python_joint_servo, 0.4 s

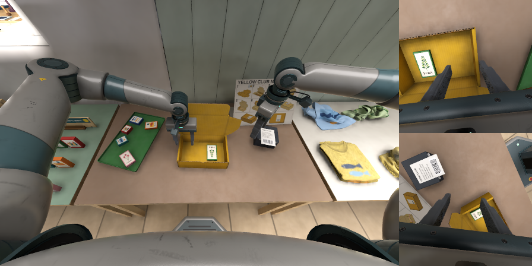R joints 90 52 -93 122 89 -87 22, 510 -254 1070, 0 0 -100, -75 67 0, 72. L joints 89 24 -112 109 81 -69 85, 528 77 943, 0 0 -100, 3 100 0, 68. Torso joints 833. Base. Head 0 53. Camera 131 -1 1550, 60 0 -80, 0 -100 0
right.servo_j([1.578, 0.912, -1.630, 2.130, 1.545, -1.522, 0.377])
right.gripper.move(0.072)
left.servo_j([1.549, 0.427, -1.951, 1.911, 1.406, -1.209, 1.492])
left.gripper.move(0.068)
torso.move(0.833)
base.move(0.000, 0.000, 0.000)
head.move(0.002, 0.921)

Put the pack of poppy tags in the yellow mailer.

right.servo_j([1.582, 0.913, -1.628, 2.130, 1.550, -1.526, 0.376])
left.servo_j([1.567, 0.752, -2.012, 2.022, 1.359, -1.182, 1.468])
torso.move(0.830)
head.move(0.003, 0.921)
